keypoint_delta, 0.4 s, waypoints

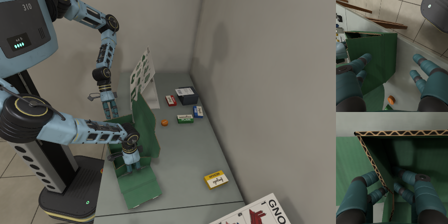R -109 709 419, 0 100 -1, -45 1 89, 0, tips 19 -10 128, 19 5 128, -19 8 128, -19 -8 128. L -244 620 649, 25 81 -53, -38 58 72, 77, tips 19 47 131, 19 -46 131, -19 -61 128, -19 46 131. Base. Camera 1524, 5 66 75, 100 -8 0

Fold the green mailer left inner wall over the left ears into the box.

R499507500500500502500500502t500503499i500496498m500494498r500506498 L516519469509491481503489496t500497500i500502500m500517503r500498500 B500500500
